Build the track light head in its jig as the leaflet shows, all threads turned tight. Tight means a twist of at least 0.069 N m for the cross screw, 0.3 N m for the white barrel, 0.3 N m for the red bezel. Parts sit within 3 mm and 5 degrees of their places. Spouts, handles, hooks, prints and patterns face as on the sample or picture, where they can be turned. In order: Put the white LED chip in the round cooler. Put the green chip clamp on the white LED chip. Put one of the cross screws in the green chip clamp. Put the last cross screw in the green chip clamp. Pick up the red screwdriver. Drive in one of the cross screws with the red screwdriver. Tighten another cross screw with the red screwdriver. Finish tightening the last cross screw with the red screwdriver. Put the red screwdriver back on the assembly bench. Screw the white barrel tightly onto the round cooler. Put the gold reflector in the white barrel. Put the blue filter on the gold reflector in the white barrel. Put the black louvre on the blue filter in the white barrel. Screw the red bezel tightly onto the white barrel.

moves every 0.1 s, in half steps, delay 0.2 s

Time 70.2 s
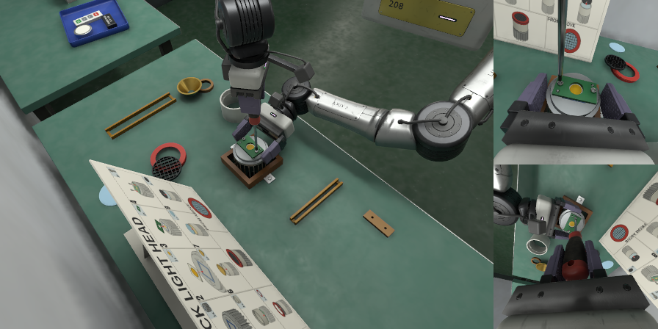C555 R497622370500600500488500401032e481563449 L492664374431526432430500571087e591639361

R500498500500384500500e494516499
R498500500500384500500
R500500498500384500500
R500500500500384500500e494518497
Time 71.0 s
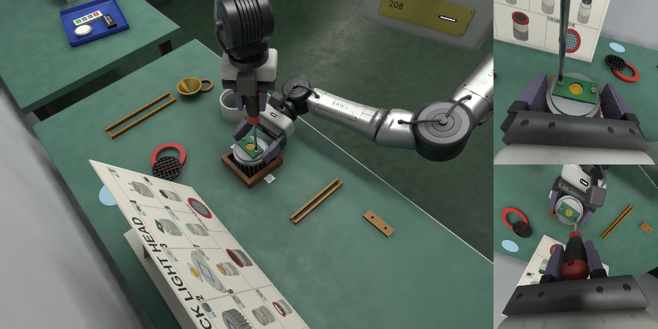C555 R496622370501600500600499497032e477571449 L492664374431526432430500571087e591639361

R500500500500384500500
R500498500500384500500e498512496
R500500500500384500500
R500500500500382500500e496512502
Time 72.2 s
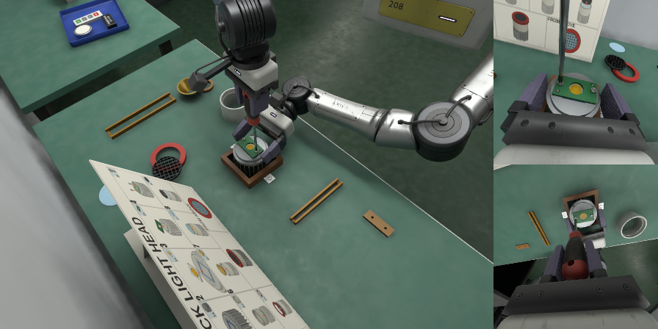C555 R497623370499600500436500577032e475581449 L492664374431526432430500571087e591639361

R500508500500586500500e502488502
R500508500500610500500e504488498
R500508500500614502500e502492500
R500508500500616502500e504490498
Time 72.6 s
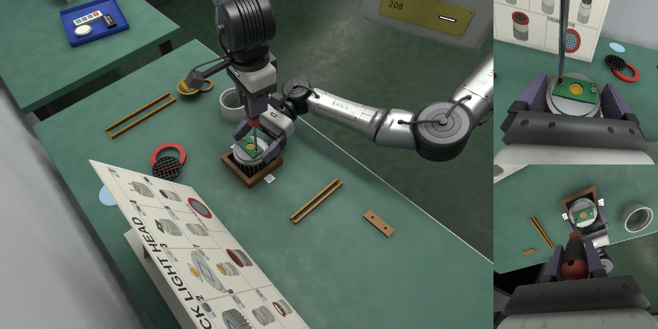C555 R496624370500600500457500590032e475579449 L492664374431526432430500571087e591639361

R500508500500618500500e502490502
R500508500500618500500e502490502
R500508500500616502500e504488500
R500508500500616502500e504488501
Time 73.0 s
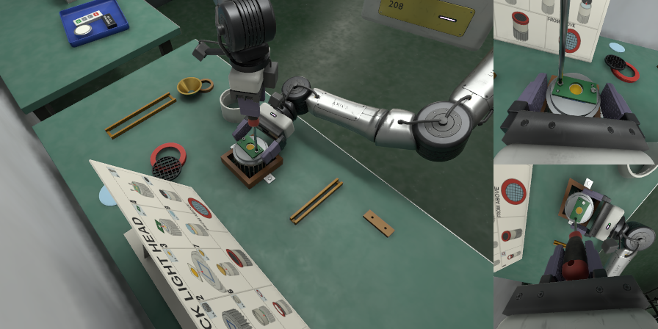C555 R496624370500600501536499593032e476577449 L492664374431526432430500571087e591639361

R500508500500618500500e504488501
R500508500500616500500e504486501
R500508500500616502500e504486501
R500508500500616502500e504486501
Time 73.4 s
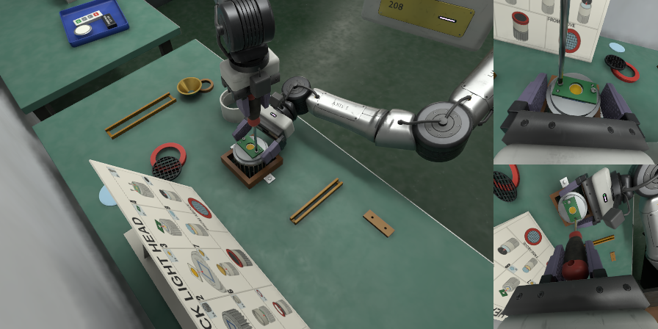C555 R496624370501600501592499538032e477574449 L492664374431526432430500571087e591639361

R500508500500616500500e504486501
R500508500500616500500e504484501
R500508500500618502500e506484501
R500508500500616502500e506484501
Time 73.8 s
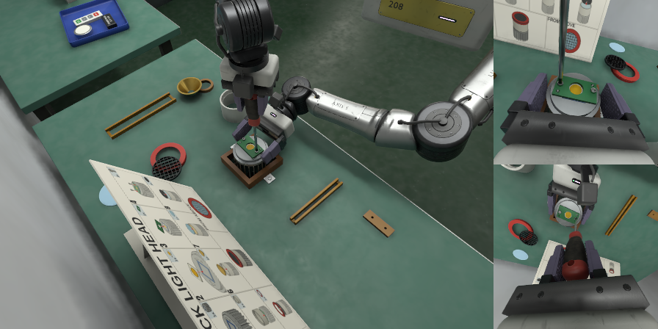C555 R496624370501600501592499461032e478571449 L492664374431526432430500571087e591639361

R500508502498616500500e506482501
R500508502498616500500e508478501
R500508500500616502500
R500508500500616500500
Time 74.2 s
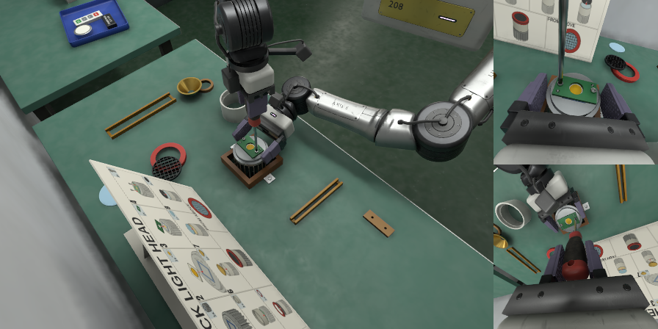C555 R496624370501600500535500406032e479567449 L492664374431526432430500571087e591639361

R500508500500616502500e510480499
R500508500500616502500e514476496
R500508500500610502500e514476496
R500508500498572500500e508486499
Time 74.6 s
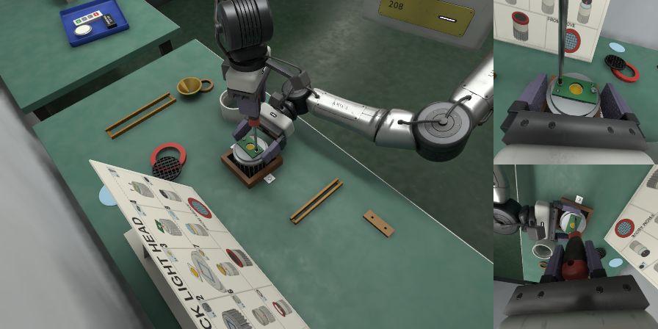C555 R496624370501600500456500410032e481563449 L492664374431526432430500571087e591639361

hold
hold
R500508500500502500500
hold
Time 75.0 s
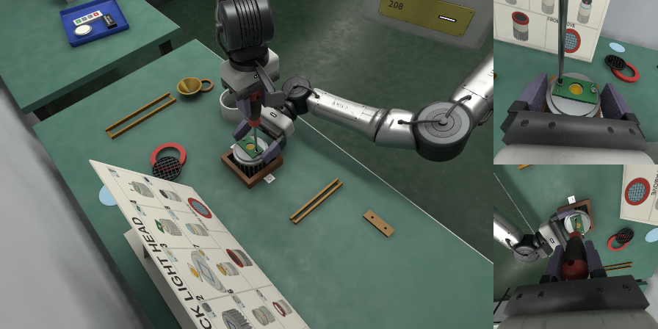C555 R496624370500600500418500443032e483559449 L492664374431526432430500571087e591639361

hold
R500498500498486500500
R500490500498466500500
R500488500500432500500
R500492500500402500500e490516501
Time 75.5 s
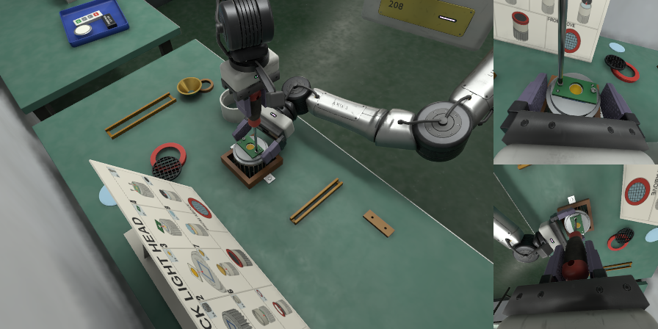C555 R497624370500600500419500441032e483559449 L492664374431526432430500571087e591639361

R500498500500386500500e490520501
R500500500500384500500
R500500500500384500500
R500500500500382500500e490520499
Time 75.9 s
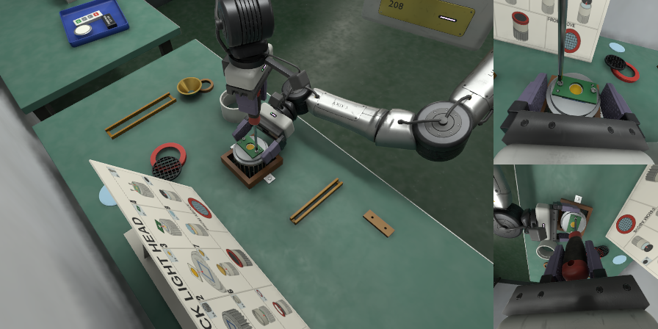C555 R497622370500600499468500405032e481563449 L492664374431526432430500571087e591639361

R500500500500382500500
R500500498500384500500
R498500500500384500500e494518499
R500498500500382500500
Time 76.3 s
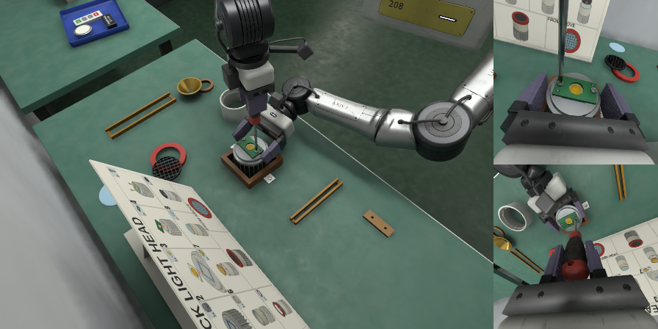C555 R497623370501600500549500413032e479567449 L492664374431526432430500571087e591639361

R500498500500382500500
R500500500500382500500e496516497
R500500500500384500500
R500500500500384500500
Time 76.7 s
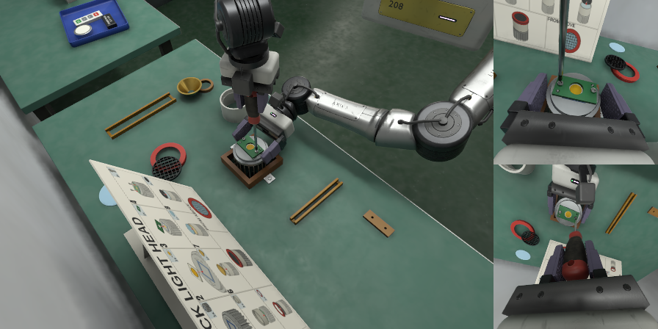C555 R497622370501600500597499477032e477572449 L492664374431526432430500571087e591639361

R500500500500382500500e496514499
R500498500500382500500
R500498500500382500500
R500500500500382500500e496512502
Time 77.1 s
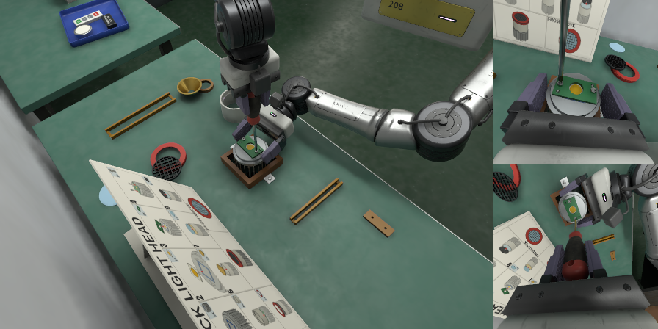C555 R496623370500600501583499556032e476575449 L492664374431526432430500571087e591639361

R500500500500382500500
R500500500500384500500
R500500500500384500500e496514500
R498500500500388500500
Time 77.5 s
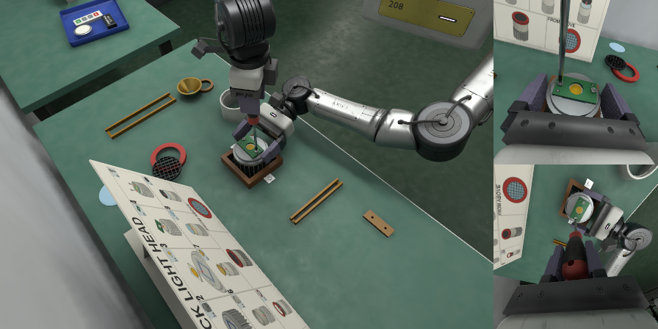C555 R497622370500600501513499599032e476578449 L492664374431526432430500571087e591639361

R500504500500414500500e498508500
R500508500500444500500
R500510500500472500500
R500510500500498500500
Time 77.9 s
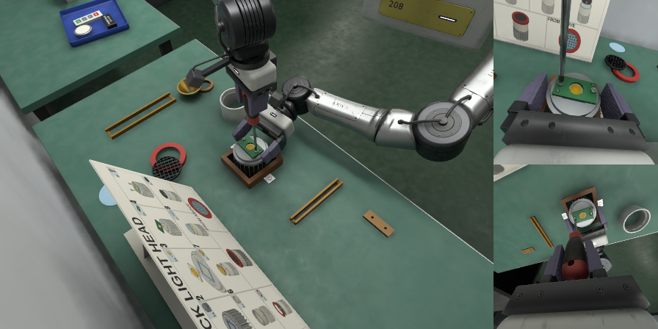C555 R496623370499600501447499585032e475581449 L492664374431526432430500571087e591639361

R500508500500546500500
R500508500500590502500e502492500
R500508500500614502500e504486500
R500508500500618500500e504486500
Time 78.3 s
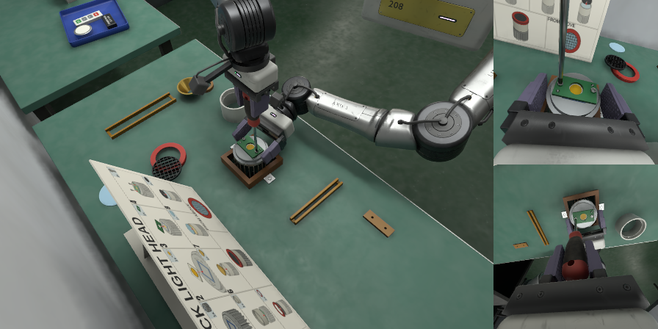C555 R496624370500600500436500577032e475581449 L492664374431526432430500571087e591639361

R500508500500620500500e502488502
R500508500500620502500e504488498
R500508500500620502500e502490502
R500508500500618500500e502490502
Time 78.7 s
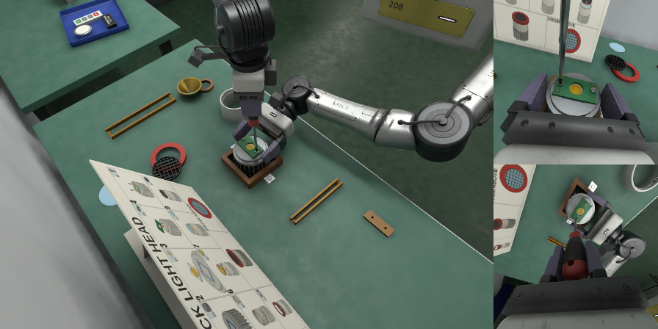C555 R496624370500600501519499598032e475578449 L492664374431526432430500571087e591639361

R500508500500620500500e502488504
R500508500500620502500e504488500
R500508500500620502500e504488501
R500508500500612500500e502488504
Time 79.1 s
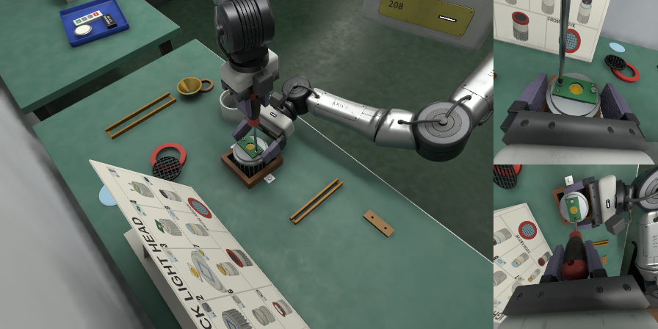C555 R496624370501600501579499561032e476575449 L492664374431526432430500571087e591639361

R500508500500574500500
hold
R500506500500508502500
hold
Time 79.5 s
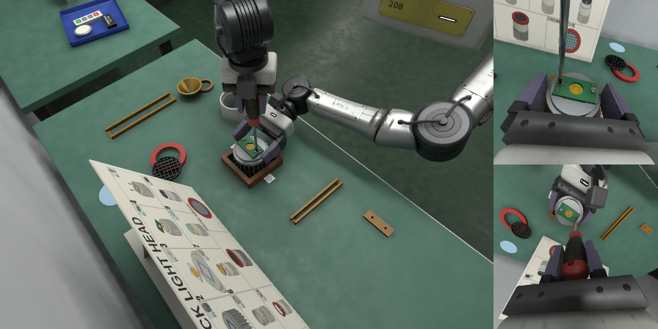C555 R496624370501600501599499487032e477573449 L492664374431526432430500571087e591639361

hold
R500506500498544500500
R500506500500588500500e502490504
R500508500500610502500
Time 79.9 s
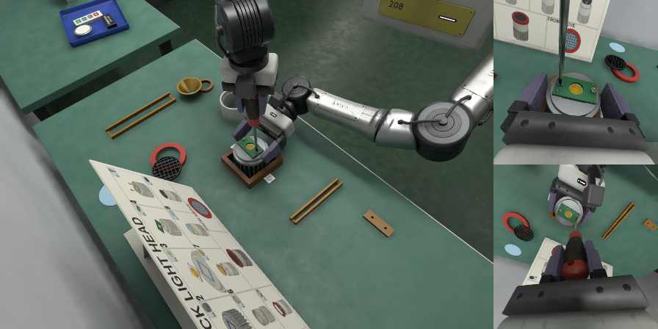C555 R496624370501600501598499481032e477573449 L492664374431526432430500571087e591639361

R500508500500612502500e506482501
R500508500500614502500e506482501
R500508500500614500500e508480501
R500508500500612502500e508482501
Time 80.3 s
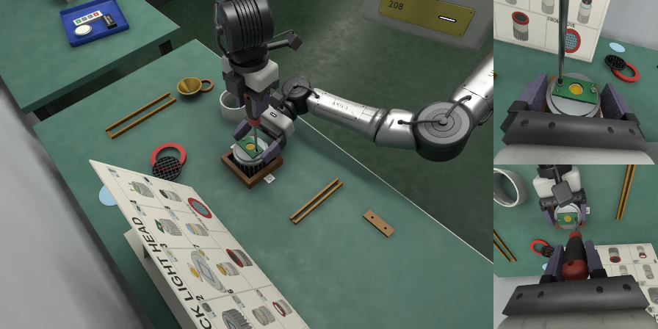C555 R496624370501600500565500424032e478570449 L492664374431526432430500571087e591639361

R500508502498612502500e508480501
R500508502498614502500e508480501
R500506500500614500500e510480499
R500508500500612500500
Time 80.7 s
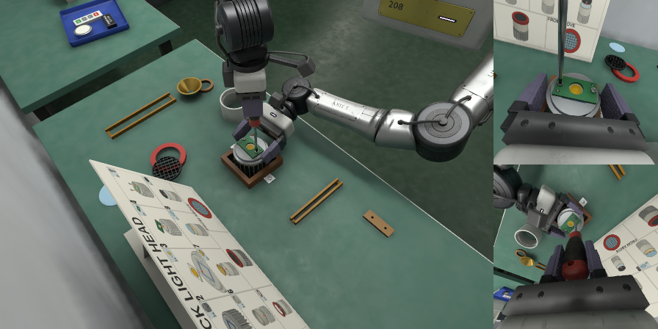C555 R497624370501600500493500400032e480566449 L492664374431526432430500571087e591639361

R500508500500606502500
R500506500500570502500
hold
hold
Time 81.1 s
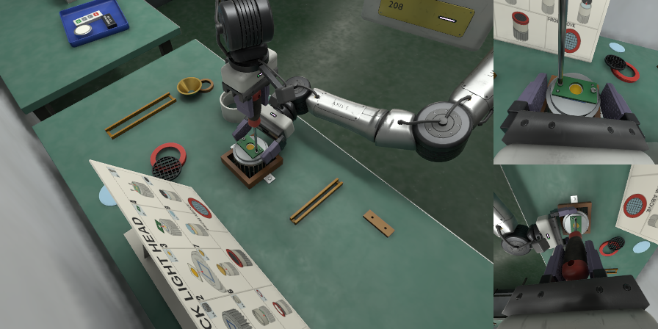C555 R497624370500600500425500434032e482562449 L492664374431526432430500571087e591639361

hold
R500496500
R500486502e504486503
R493482511
R484488520
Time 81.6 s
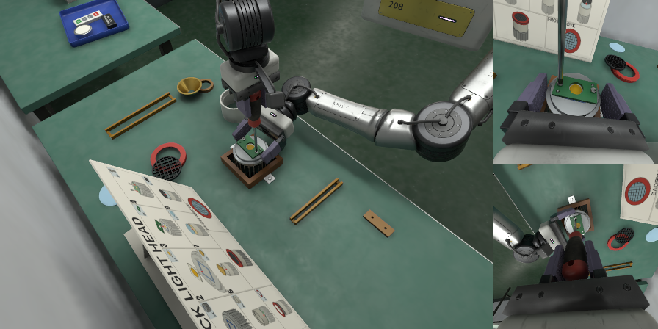C555 R497624370500600500418500443032e482561449 L492664374431526432430500571087e591639361

R474496533
R469496540
R472494536
R479494525500494500500
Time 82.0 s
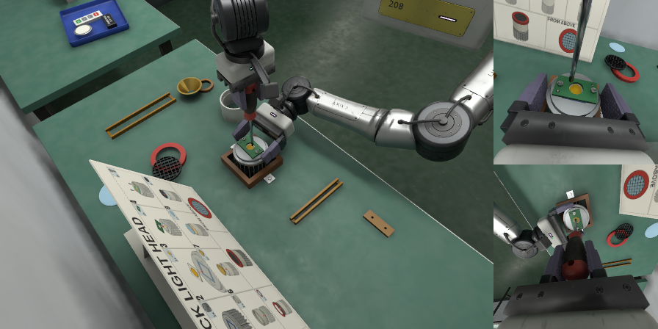C555 R494622374500600500417500444032e481560453 L492664374431526432430500571087e591639361

R488496514500456500500e492506517
R495500505500414500500e491514507
R500500500500390500500
R502500498500386500500
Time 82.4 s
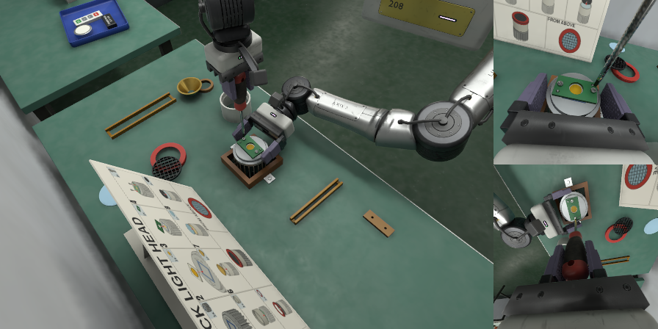C555 R489621380500600500424500435032e478561459 L492664374431526432430500571087e591639361

R500500500500386500500e492520501
R500500500500386500500
R500498500500386500500
R500500500502386500500e494516499
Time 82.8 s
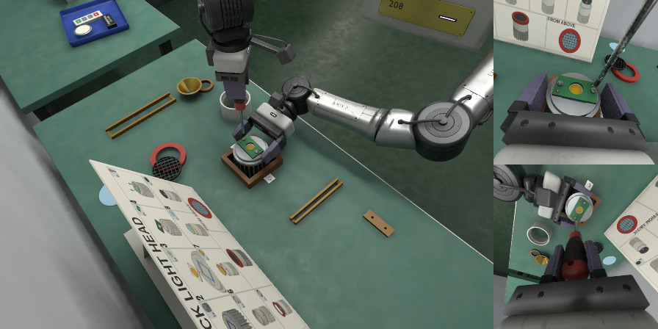C555 R489621380500600500494500400032e476565460 L492664374431526432430500571087e591639361

R500500500502384500500
R500498500500384500500
R500500500500384500500e494516501
R500500500500386500500
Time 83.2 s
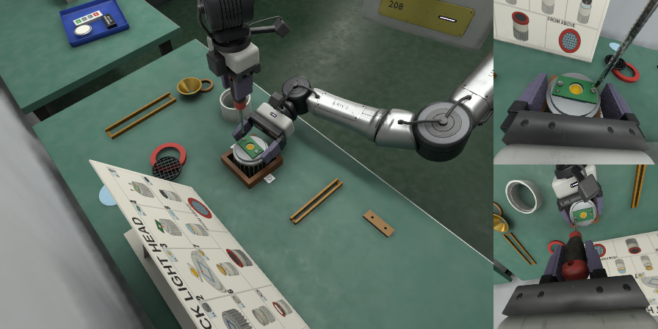C555 R489621380500600500568500427032e474569460 L492664374431526432430500571087e591639361

R500500500500386500500
R500498500500384500500e496514499
R500500500500386500500
R500498500500386500500e498510498
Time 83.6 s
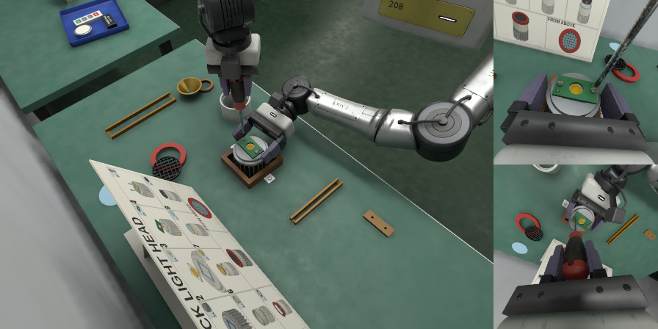C555 R489621380500600500600500500032e473573460 L492664374431526432430500571087e591639361

R500500500500386500500
R500500500500386500500e498510498
R500500500500386500500
R500498500500386500500
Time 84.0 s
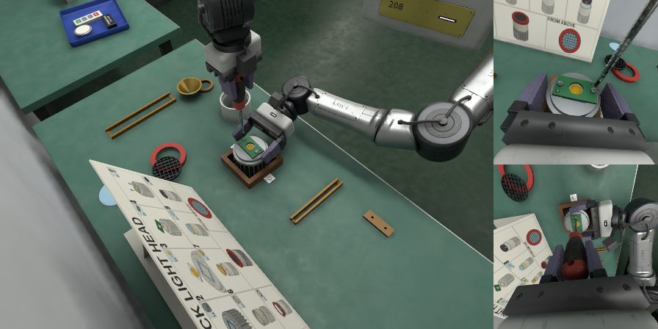C555 R489621380500600500569500572032e472576459 L492664374431526432430500571087e591639361

R500500500500384500500e498508498
R500500500500384500500
R500498500500384500500
R500500500500386500500e498512498
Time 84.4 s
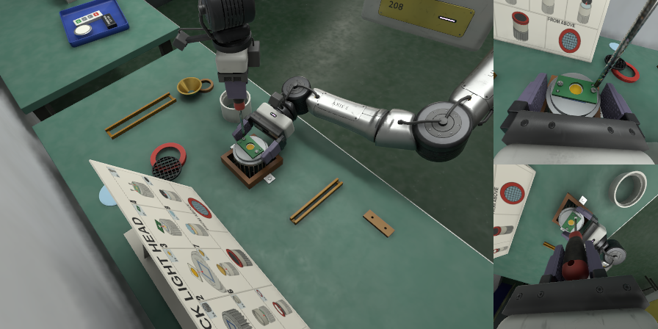C555 R489621380500600500495500600032e472578459 L492664374431526432430500571087e591639361

R500500500500386500500
R498498500500386500500
R498498500500386500500e498508500
R500498500500392500500
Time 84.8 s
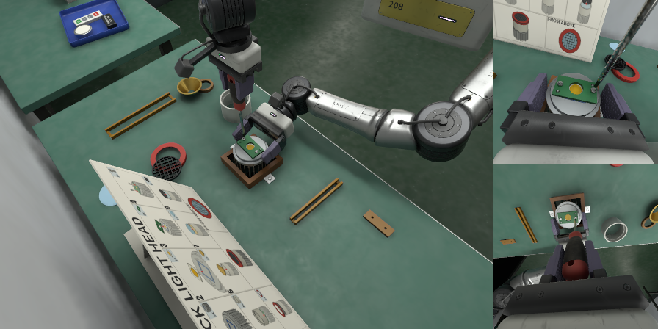C555 R489621380500600500424500565032e471581459 L492664374431526432430500571087e591639361

R500498500500430500500
R500500500500472500500
hold
hold
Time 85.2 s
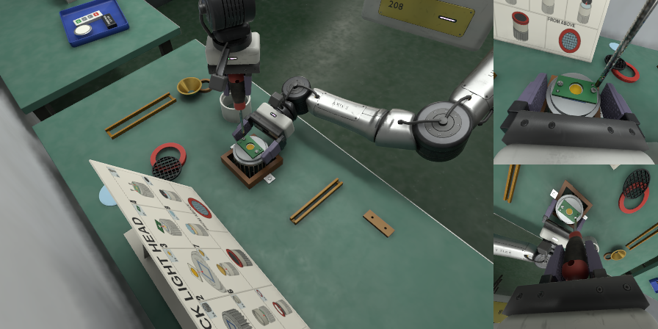C555 R489621380500600500400500500032e471583459 L492664374431526432430500571087e591639361

R500506500
R500510500
R500516500
R500516500500506500500
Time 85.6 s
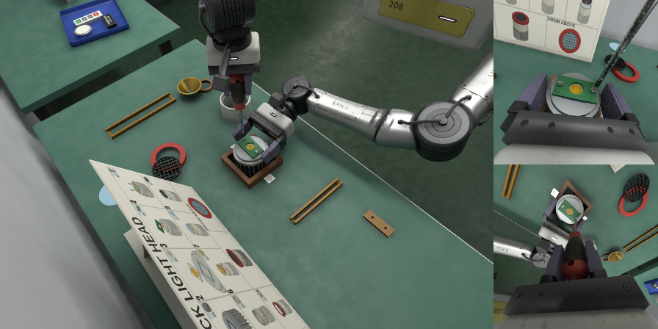C555 R489621380500600500400500499032e471583459 L492664374431526432430500571087e591639361

R500510500500544500500e500496502
R500508500500588500500e500492504
R502508500500612500500e502492500
R502508500500616500500e502492500
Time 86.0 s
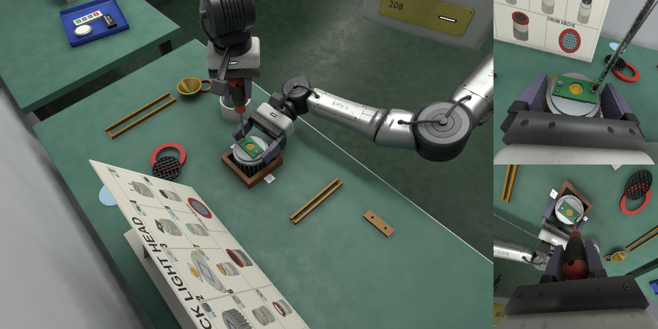C555 R489623380500600500400500509032e470583459 L492664374431526432430500571087e591639361

R502508500500616500500e502492500
R500508500500616500500e500496502
R500508500500616500500e502494498
R502508500500618500500e502492500
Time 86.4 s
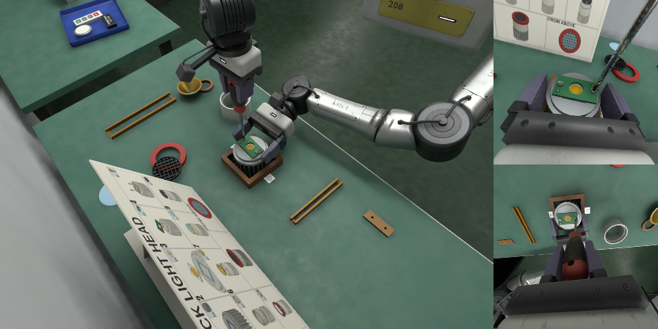C555 R489623380499600500437499578032e471581459 L492664374431526432430500571087e591639361

R502508500500618500500e502490502
R502508500498616500500e502492500
R502508500498616500500e502492500
R502508500500618500500e502490502
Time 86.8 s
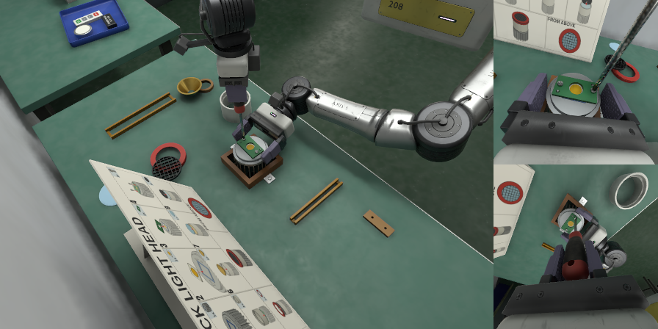C555 R489623380500600501514499599032e472579459 L492664374431526432430500571087e591639361

R500508500500616500500e502490502
R500508500498616500500e502492500
R502508500500618500500e502490502
R502508500500618500500e504488500
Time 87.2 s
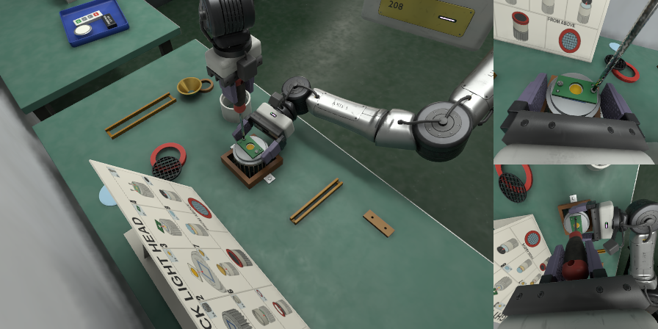C555 R489623380500600501582499558032e472576459 L492664374431526432430500571087e591639361

R502506500500616500500e504488500
R500506500500616500500
R500506500500616500500
R500506500498616500500e504486501
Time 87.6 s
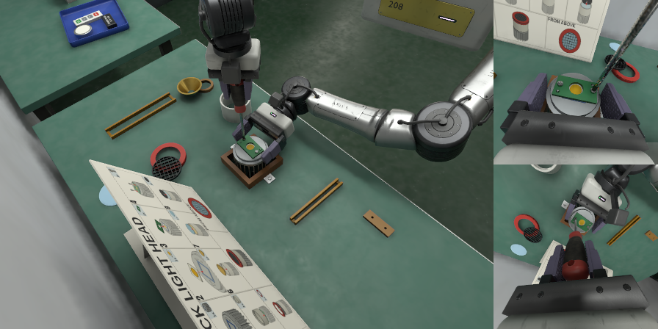C555 R489624380501600501599500489032e473574459 L492664374431526432430500571087e591639361

R500506500498616500500
R500506500500616500500e506482499
R500506500500616500500
R502506500500616500500
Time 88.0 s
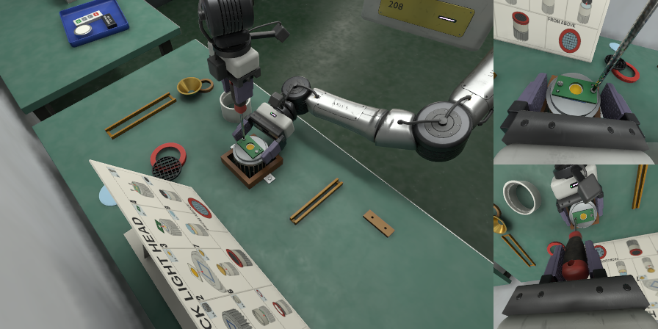C555 R489624380501600500551500414032e474571460 L492664374431526432430500571087e591639361

R502506500500616502500e508482499
R500506500500616500500
R500506500500616500500e510478499
R500506500498610500500
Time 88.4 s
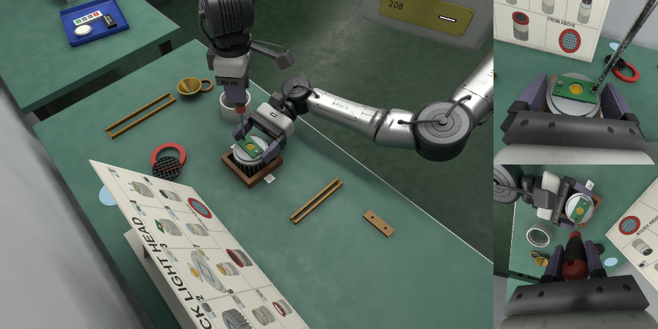C555 R489624380500600500473500404032e475567459 L492664374431526432430500571087e591639361

R502506500500572502500
hold
hold
hold
